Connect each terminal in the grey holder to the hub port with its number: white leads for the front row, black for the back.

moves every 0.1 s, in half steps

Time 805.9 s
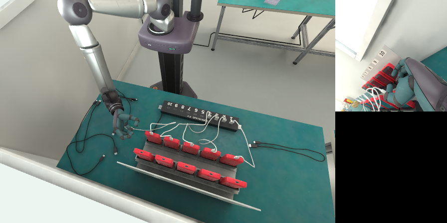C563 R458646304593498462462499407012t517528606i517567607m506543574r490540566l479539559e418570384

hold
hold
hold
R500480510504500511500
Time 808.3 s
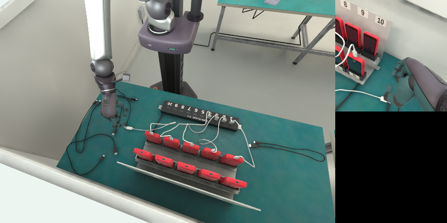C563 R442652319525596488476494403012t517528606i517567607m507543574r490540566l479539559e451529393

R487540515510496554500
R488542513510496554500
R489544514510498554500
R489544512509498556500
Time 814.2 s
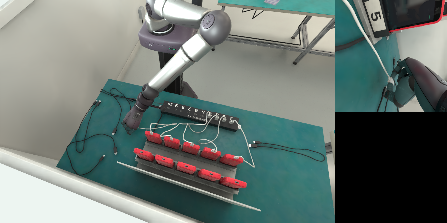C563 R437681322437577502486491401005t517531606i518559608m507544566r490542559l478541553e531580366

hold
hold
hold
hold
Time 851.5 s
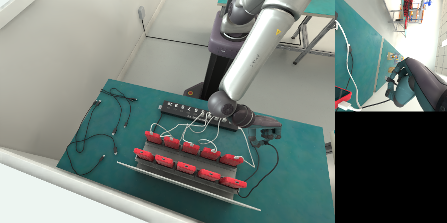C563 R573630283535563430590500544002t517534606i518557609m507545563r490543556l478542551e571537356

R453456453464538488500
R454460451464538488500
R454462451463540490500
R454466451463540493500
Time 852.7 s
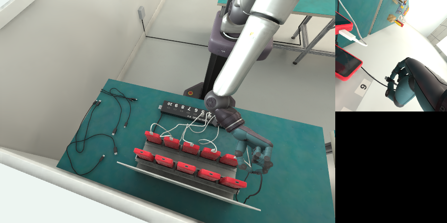C563 R552618258484510402599504485002t517534606i518557609m507545563r490543556l478542551e565538356

R478524466478524506500
R487516481
hold
hold
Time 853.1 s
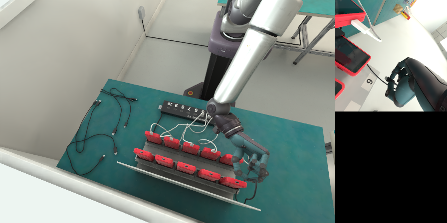C563 R549621254476502403597505477002t517534606i518557609m507545563r490543556l478542551e564543352

hold
hold
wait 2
R494520501
R492542501
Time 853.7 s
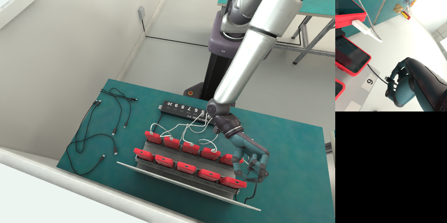C563 R549622254476502403597505476002t517534606i518557609m507545563r490543556l478542551e564543352

R487562501500500497500
R487568501
R490562500
R493550502
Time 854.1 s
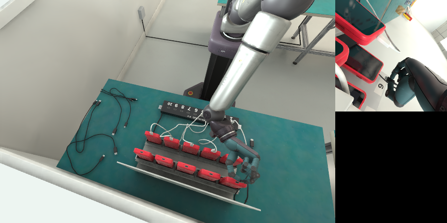C563 R548632254476502403597504476002t517534606i518557609m507545563r490543556l478542551e562550347

R496532502
R498516503
hold
hold
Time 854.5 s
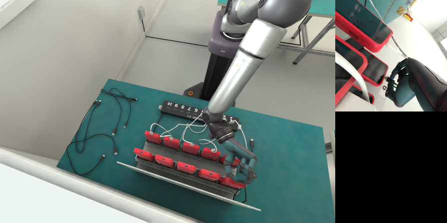C563 R547635254476502403597504476002t517534606i518557609m507545563r490543556l478542551e561553345

hold
R500502503
R502504501
R502504501
R502504501
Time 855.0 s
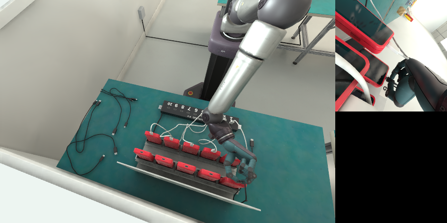C563 R548636254476502403597504476002t517534606i518557609m507545563r490543556l478542551e561554344

R500504503
hold
R499504502
R498504503
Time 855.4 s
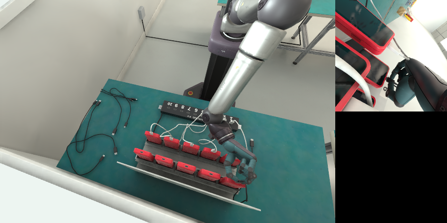C563 R548636253476502403597504476002t516534606i518557609m507545563r490543556l478542551e561554344

R498504503
R498504503
hold
hold
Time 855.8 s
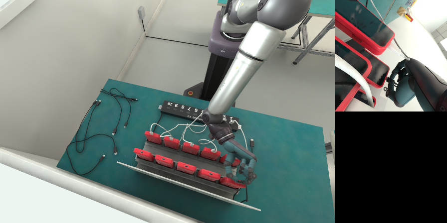C563 R548636253476502403597504477002t516534606i518557609m507545563r490543556l478542551e561555344

R499502502508498503500
R499502502511496506500
R498502503506490505500
R496504505497486500500
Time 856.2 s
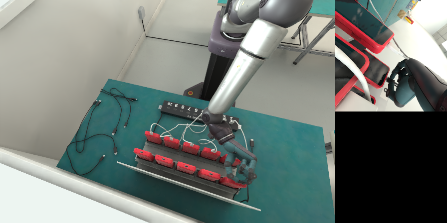C563 R548636253479505402598506479002t516534606i518557609m507545563r490543556l478542551e562554345

R495504506491488496500
R494504505489496492500
R494504505494508488500
R495504504498516486500
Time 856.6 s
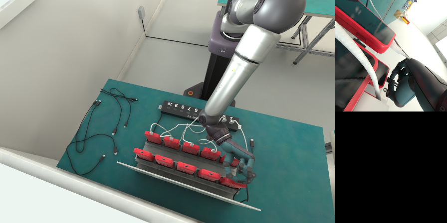C563 R548636253481501402598501481001t516535606i518557609m507545563r490543556l478542551e559556343

R496504502503520485500
R496502502508518486500
R497502500512510491500
R496504502515498496500
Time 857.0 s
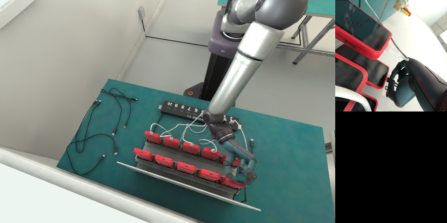C563 R547636253473506404596496473001t515535606i518557609m507545563r490543556l478542551e560555344

R496504502516486502500
R496504502514480508500
R498504503509480512500
R498506503504486515500
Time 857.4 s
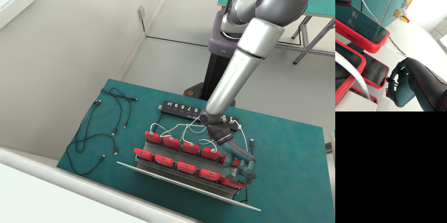C563 R548637253482511402598501482001t515535606i518557609m507545563r490543556l478542551e560553345

R499506504497498515500
R501506506493510512500
R498506506490512503500
R496504505492510494500
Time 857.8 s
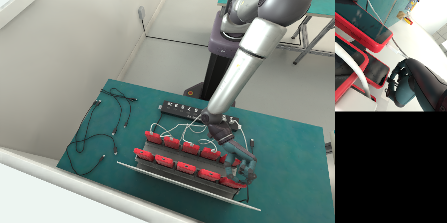C563 R548637253479507402598505479001t515535606i518557609m507545563r490543556l478542551e561553345

R494504505494504491500
hold
R496504505
hold
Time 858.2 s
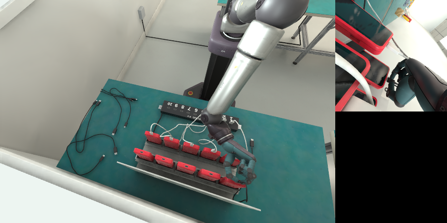C563 R548637253478506403598502478001t515535606i518557609m507545563r490543556l478542551e560554344

hold
R498500503
R498496503
R498492503
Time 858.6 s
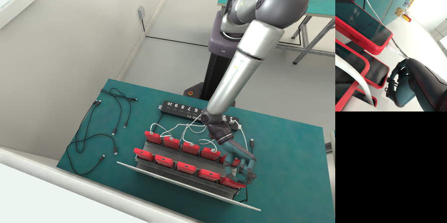C563 R548637253478506403598501478001t515535606i518557609m507545563r490543556l478542551e560554345

R496490505503502500500
R496490505
R495492506
hold
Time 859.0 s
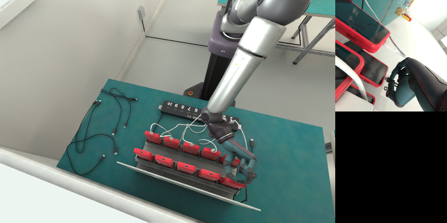C563 R547635254478507403597502478001t516535606i518557609m507545563r490543556l478542551e560553345

Rt506520488
hold
hold
hold
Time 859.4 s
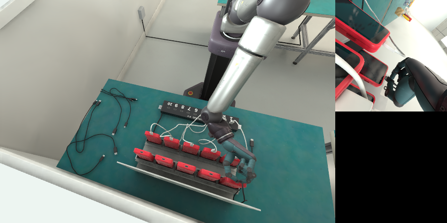C563 R547635254477507403597502478002t518534607i518557609m507545563r490543556l478542551e560552346

R500498503
hold
R500500503
hold
R499504502
R499504502
R499504502
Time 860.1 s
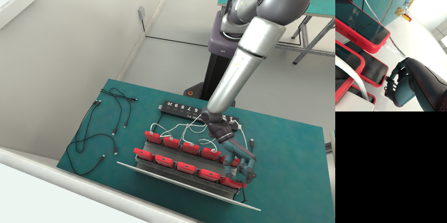C563 R547636254477507403597502478002t518534607i518557609m507545563r490543556l478542551e560553345

R499504502
R500506503
hold
hold
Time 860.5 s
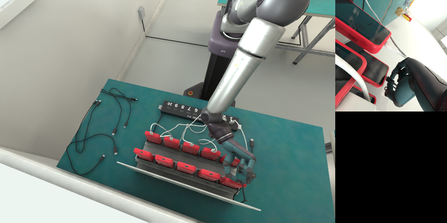C563 R547636254477507403597502478002t519534607i518557609m507545563r490543556l478542551e560553345

hold
hold
R500504503502498507500t502520487
R500506503503498512500
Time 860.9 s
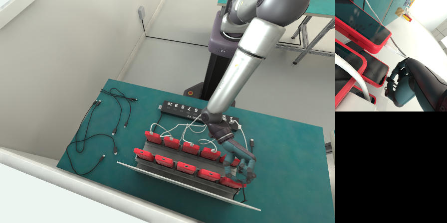C563 R547636254478507403597503478002t518534607i518557609m507545563r490543556l478542551e560553345

R501506506499492512500
R500506507492488507500
R497506508490488500500
R495506506489496494500
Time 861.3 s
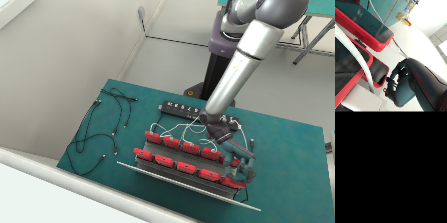C563 R548636254482503402598506483002t518534607i518557609m507545563r490543556l478542551e560554344

R494506505493508490500
R496506505498516486500
R496504502503520485500
R497504500508518486500
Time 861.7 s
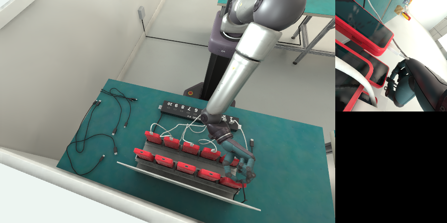C563 R547636254476503403597499476002t518534607i518557609m507545563r490543556l478542551e559555344

R497504500513508489500
R499504502515498496500
R499504502516486502500
R499504502514480508500
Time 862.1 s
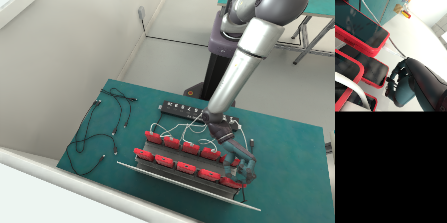C563 R547637254477510403597498477002t517534607i518557609m507545563r490543556l478542551e559553345

R498506503509480512500
R499506504504486515500
R501506506498498516500
R501508506493508512500
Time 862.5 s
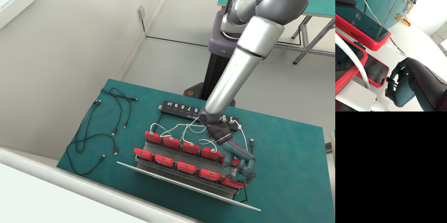C563 R548637254482511402598505483002t517534607i518557609m507545563r490543556l478542551e560553345

R499506504492512504500
R496506505492510494500
hold
R495506504498502493500
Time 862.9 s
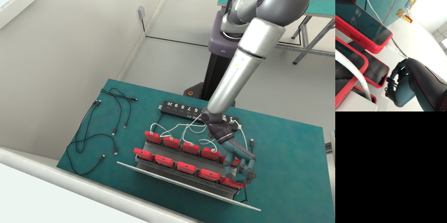C563 R547637254478507403597503478002t517534607i518557609m507545563r490543556l478542551e560553345

R496506505
hold
hold
R496506502511498496500
R494506501519496494500
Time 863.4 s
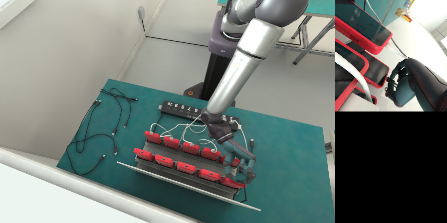C563 R547637254478507403598502478002t517534607i518557609m507545563r490543556l478542551e560553345

R496506502518488499500
R498506503512482507500
R499506504501484513500
R498508506492494514500
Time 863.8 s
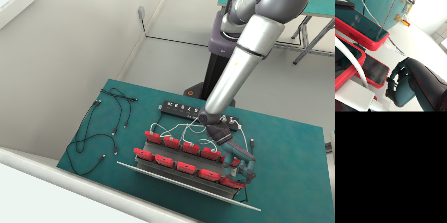C563 R548637253485514402599504485002t517534607i518557609m507545563r490543556l478542551e559552346

R501508506484508511500
R500508507481520506500
R500508507481526499500
R497508508484524491500
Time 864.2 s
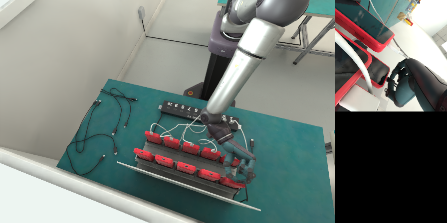C563 R548637254478505402597507479002t517534607i518557609m507545563r490543556l478542551e560553345

R495508506489512484500
R492508507495498479500
R492506504503484480500
R490506503510474483500
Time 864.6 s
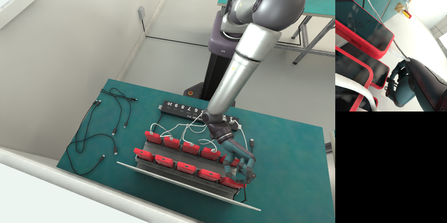C563 R547637254476503403597497476001t516535606i518557609m507545563r490543556l478542551e558555344

R492506501516474489500
R494506501520482497500
R497508500521498505500
R500508500517510510500
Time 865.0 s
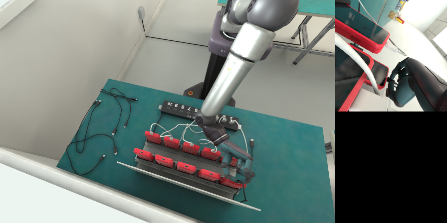C563 R547637253486511402599495486001t516535606i518557610m507545563r490543556l478542551e556555345

R500508503506514512500
R501508506493510512500
R497508508488506509500
hold
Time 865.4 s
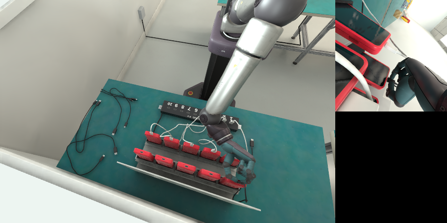C563 R547637253480511403598501480001t516535606i518557610m507545563r490543556l478542551e559553345

hold
hold
R496506505t504519489i505480485
hold
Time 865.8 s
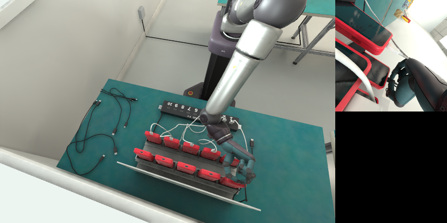C563 R547637254480508402598501480001t516535606i518557610m507545563r490543556l478542551e559554345

R496506505501500498500
R494506505498500489500
R491506506497500480500
R489506504501492481500
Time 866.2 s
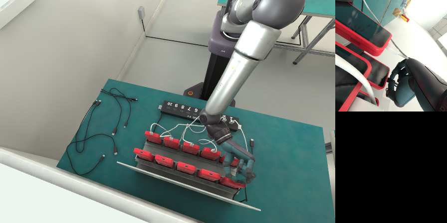C563 R547637254480508402598497480001t516535606i518557610m507545563r490543556l478542551e558555345

R490508503509484487500
R494508501516486499500
R497508500516494509500
R499508502513508517500
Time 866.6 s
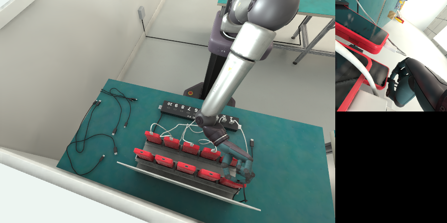C563 R547637253487514402599494486001t516535606i518558610m507545563r490543556l478542551e556555345

R500510503505520521500
R501510506497524520500
R500510507491524518500
R498510509486512512500
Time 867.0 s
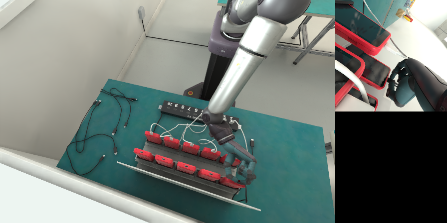C563 R548638253476512404597503476001t515535606i518557610m507545563r490543556l478542551e561552346

R496510509482498507500
R493510510482484497500
R490510510484476491500
R488510509489476484500
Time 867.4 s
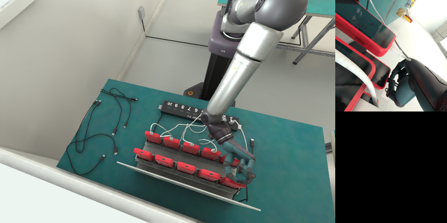C563 R548637254479503402598502479001t515535606i518557610m507545563r490543556l478542551e559556344

R490510507496484482500
R491510506504498481500
R495508504512510484500
R496508502512514497500t507518489i505480484
